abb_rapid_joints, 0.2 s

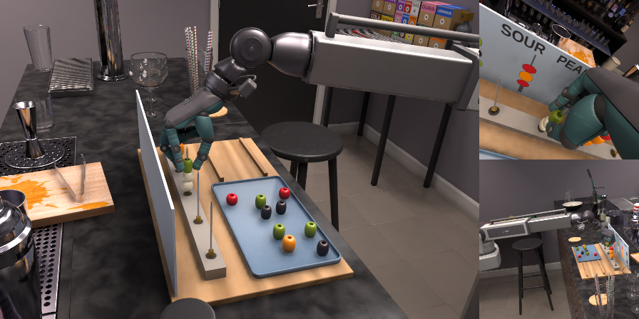R joints 32 96 247 12 -60 -6, 781 -395 98, 6 13 -99, 90 -44 0, 15, tips 15 31 122, 24 58 122, 6 62 123, -8 28 68, -17 31 59. Torso joints 699. Base. Camera 1088 220 471, -50 -73 -47, -84 55 4
MoveAbsJ [32.1,95.9,247.2,11.8,-59.8,-6.0], vmax, fine, tool0;
g_MoveTo 14.7;
Set_thumb [14.7,30.6,122.2];
Set_index [24.2,58.4,122.1];
Set_middle [6.2,62.2,123.1];
Set_ring [-7.6,28.5,67.7];
Set_little [-16.7,30.8,59.3];
Set_torso [699.0];
Set_base [0.0,0.0,0.0];

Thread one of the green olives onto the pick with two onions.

g_MoveTo 21.4;
Set_thumb [14.6,26.1,122.2];
Set_index [24.3,64.5,123.1];
Set_middle [6.2,66.8,123.1];
Set_ring [-7.6,29.0,68.8];
Set_little [-15.6,31.1,59.9];
Set_base [-0.1,-0.1,0.0];
